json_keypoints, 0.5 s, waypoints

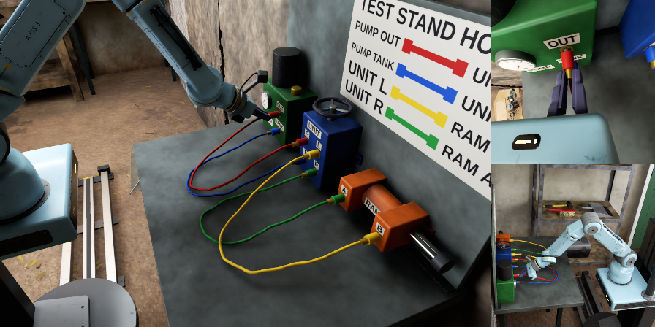R 698 -4 104, 81 -1 -59, -1 -100 1, 9. Base. Camera 372 -734 551, 27 75 -60, 93 -36 -2
{"arm": {"points": [601.1, -3.4, 174.0, 698.4, 10.0, 103.6, 698.2, -18.7, 103.8]}, "base": [0.0, 0.0, 0.000]}

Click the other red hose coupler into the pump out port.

{"arm": {"points": [617.5, -4.5, 173.6, 715.1, 5.1, 103.7, 715.0, -15.1, 103.7]}}
